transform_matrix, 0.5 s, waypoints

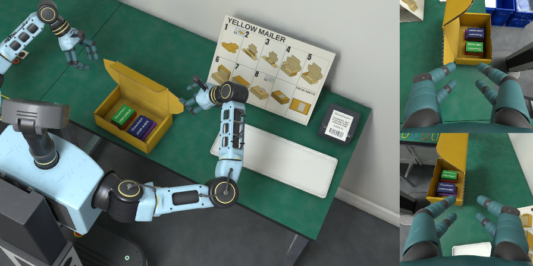R 529 -197 228, 8 71 -70, 100 -2 10, 36, tips 19 -26 131, 19 26 131, -19 26 131, -19 -26 131. L 503 192 211, -3 -61 -79, -100 4 0, 36, tips 19 26 131, 19 -26 131, -19 -26 131, -19 26 131. Base. Camera -385 -638 1692, 47 20 -86, 46 -89 4
right matrix: -0.055 0.995 0.079 0.529 0.702 -0.018 0.712 -0.197 0.710 0.095 -0.697 0.228; gripper: 0.036; thumb: 0.019 -0.026 0.131; index: 0.019 0.026 0.131; middle: -0.019 0.026 0.131; ring: -0.019 -0.026 0.131
left matrix: -0.029 -0.999 -0.028 0.503 -0.792 0.040 -0.609 0.192 0.609 0.005 -0.793 0.211; gripper: 0.036; thumb: 0.019 0.026 0.131; index: 0.019 -0.026 0.131; middle: -0.019 -0.026 0.131; ring: -0.019 0.026 0.131
base: 0.000 0.000 0.000

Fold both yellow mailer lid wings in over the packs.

right matrix: 0.020 0.999 0.027 0.536 0.734 -0.033 0.678 -0.197 0.679 0.006 -0.734 0.224; ring: -0.019 -0.027 0.131
left matrix: -0.029 -0.999 -0.023 0.547 -0.730 0.037 -0.683 0.188 0.683 -0.003 -0.730 0.225; gripper: 0.037; thumb: 0.019 0.027 0.131; ring: -0.019 0.025 0.130
